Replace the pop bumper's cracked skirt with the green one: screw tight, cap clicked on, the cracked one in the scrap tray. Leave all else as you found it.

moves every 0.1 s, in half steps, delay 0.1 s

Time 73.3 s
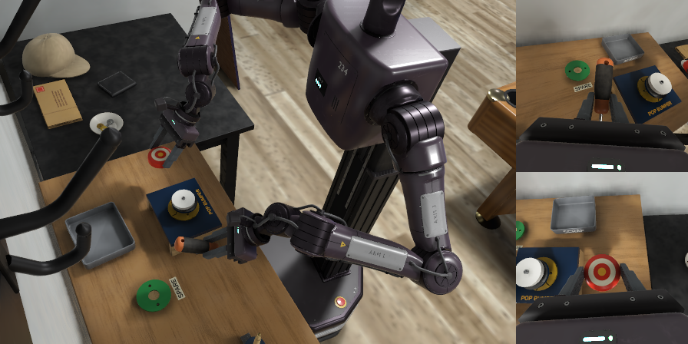C550 R464739451453583468444500583066e495673548 L500735383427568506496487599028e624709363

R489578526500506500500 L489464523506512522500
R496566513 L491466524508512521500
R499550504 L491464521509512522500
R501536501 L491464521508514524500
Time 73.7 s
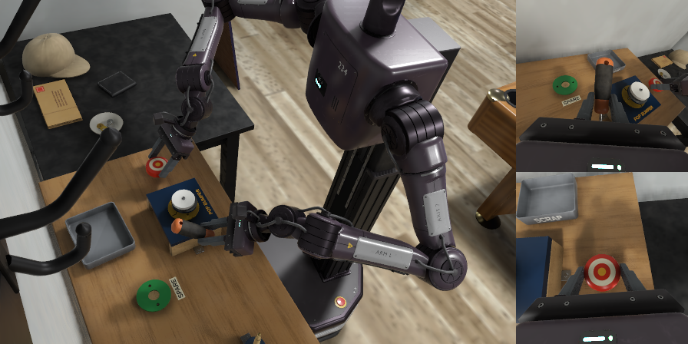C550 R461756457451582471448500586066e498678552 L497728387418554517508482598028e628710366

R503520500 L491464521506514522500
R503508500499500501524 L489464523508512521500
L491464524508512521500
L491464524508512521500
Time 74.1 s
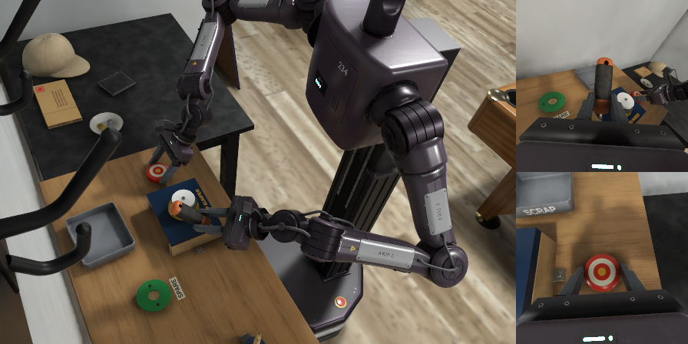C550 R461762457451582470448500586066e499680552 L495720392412539528521479595028e629711369

L492464523509514522500
L492466523508514524500
L492468523508512524500
L492472526508512521500e483518517
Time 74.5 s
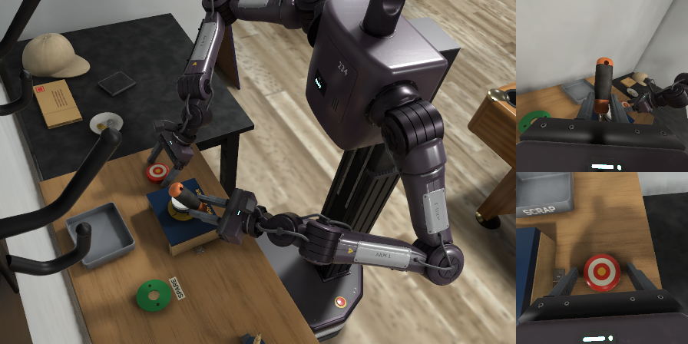C550 R461762457451582470448500586090e499680552 L492712397410522539534478591028e628713372

R504494501 L491478524508514521500
R507486504 L489482526509514522500
R513466510 L492486526508512521500
R522446512501500499474 L494484524506512522500
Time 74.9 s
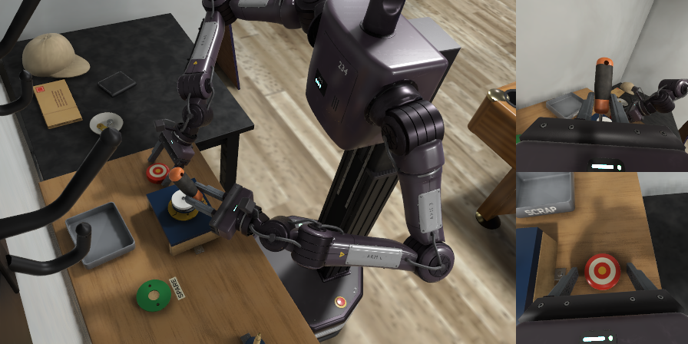C550 R461761457451582470448500586090e499679552 L490708402413504549547479586028e625717375

R526430511503500497500 L494484527506512522500
R524418501503498494500 L492484526508512521500
R518410490505498491500e475466468 L492484523508512521500
R512404478508496488500e465456450 L492486523508514521500
